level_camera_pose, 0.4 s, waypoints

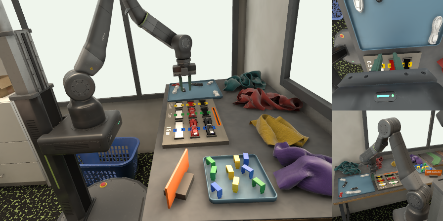R 60 357 1032, 0 100 -1, 100 0 -4, 30. Base. Camera 433, -5 41 91, 99 11 0
R515589508500600499600500496030 B500500500

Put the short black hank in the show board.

R513591548501600500600499498030
